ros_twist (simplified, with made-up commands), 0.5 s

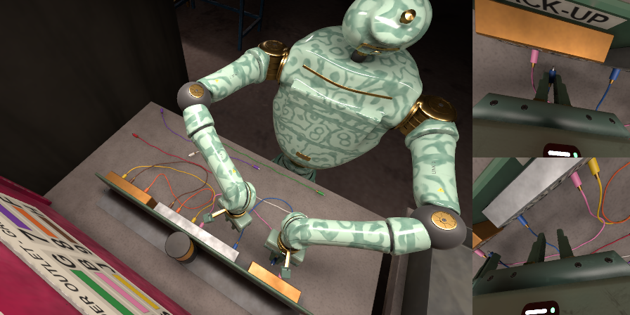R 516 -115 108, 9 -2 -100, -36 -93 -1, 24. L 536 66 73, 25 0 -97, -1 -100 0, 11. Base. Camera 686 -28 842, -47 -24 -85, -50 86 4

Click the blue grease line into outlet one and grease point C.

right_twist: {linear: {x: -0.021, y: -0.024, z: 0.001}, angular: {x: 0.00, y: -0.01, z: -0.10}}
right_gripper: {position: 0.024}
left_twist: {linear: {x: 0.007, y: -0.001, z: -0.022}, angular: {x: 0.00, y: 0.00, z: 0.00}}
left_gripper: {position: 0.000}
cmd_vel: {linear: {x: 0.000, y: 0.000}, angular: {z: 0.000}}
